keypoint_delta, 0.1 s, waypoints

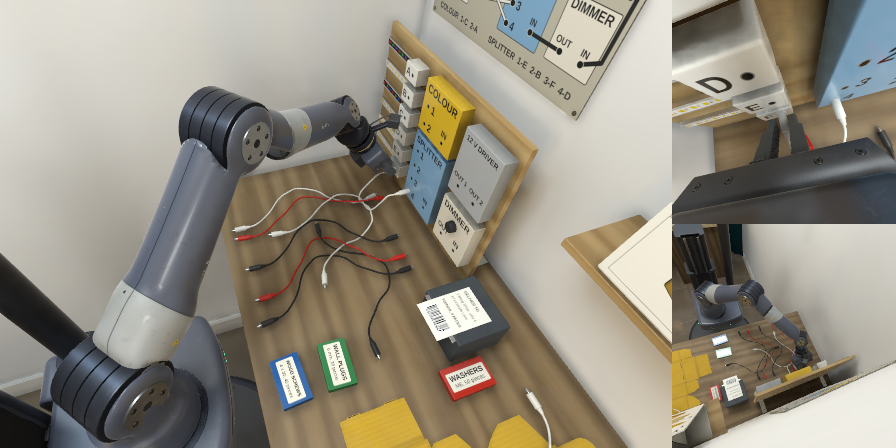R 146 634 732, 57 79 21, 35 0 -94, 17. Base. Camera 719, 2 76 65, 100 -2 0

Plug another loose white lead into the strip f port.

R499499500499501503501500494 B500500500
